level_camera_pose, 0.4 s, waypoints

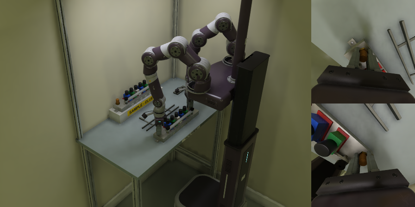R 223 1336 1934, 1 100 -1, -24 1 97, 24. L 15 1336 1679, -1 100 1, -8 -1 100, 24. Base. Camera 1382, 0 56 83, 100 0 0
R556834734501600499476501597024 L504834670499600501492499600024 B500500500

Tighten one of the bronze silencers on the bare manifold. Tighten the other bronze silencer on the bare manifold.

R556834733501600501458500591035 L504834670499600500474499596035
